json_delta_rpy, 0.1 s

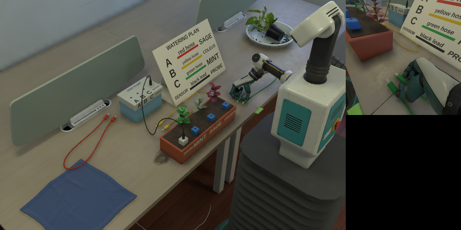R 458 -361 -3, -23 39 -89, 87 49 0, 9, tips 18 26 107, 19 56 108, 6 43 74, -10 40 66, -21 39 59. Base. Camera -320 992 1296, 50 -55 -68, -74 -67 0

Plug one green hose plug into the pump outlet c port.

{"arm": {"grip": 0.03, "thumb": {"thumb_x": 1.0, "thumb_y": 5.6, "thumb_z": -2.2}, "index": {"index_x": 1.0, "index_y": -1.5, "index_z": -2.9}, "middle": {"middle_x": 0.1, "middle_y": 0.0, "middle_z": -1.1}}}
